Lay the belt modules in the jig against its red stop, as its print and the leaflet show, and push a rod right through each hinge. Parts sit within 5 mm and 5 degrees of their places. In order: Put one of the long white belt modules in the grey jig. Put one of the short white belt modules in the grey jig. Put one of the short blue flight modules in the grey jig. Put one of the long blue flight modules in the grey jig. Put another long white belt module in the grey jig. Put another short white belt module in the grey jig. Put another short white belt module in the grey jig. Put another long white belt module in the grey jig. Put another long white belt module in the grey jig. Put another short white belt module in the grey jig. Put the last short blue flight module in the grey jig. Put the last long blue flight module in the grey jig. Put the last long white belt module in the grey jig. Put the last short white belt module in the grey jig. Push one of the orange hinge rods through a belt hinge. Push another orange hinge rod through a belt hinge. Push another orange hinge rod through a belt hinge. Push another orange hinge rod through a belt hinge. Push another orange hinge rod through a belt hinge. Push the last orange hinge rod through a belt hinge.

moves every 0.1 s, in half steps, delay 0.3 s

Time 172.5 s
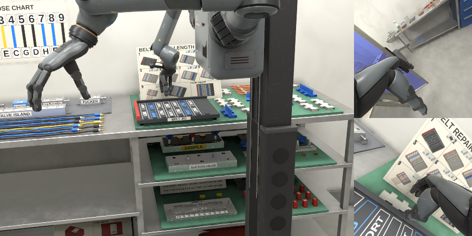C518 R482631756500600500483500599049t517514623i527580625m506580624r484580621e514500719 L433562484500600501585500552096t517513622i529394623m506393625r482393621e541508476

R506550499
R506558497t500504500i500497500m500497500r500497500
R508572497t501511501i499492500m500492500r501492500
R495510512498500500500t501500502i500501500m500501500r500501500
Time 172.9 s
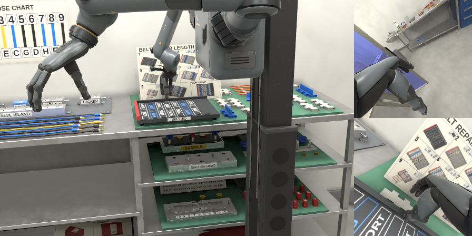C518 R483634756500600500483500598051t516512623i527580625m506580624r484580621e514503720 L433562483500600501585500552096t517513622i529394623m506393625r482393621e541508476

Rm500504500
R490512519506500499500t500494501
R502510498
Rt501503500
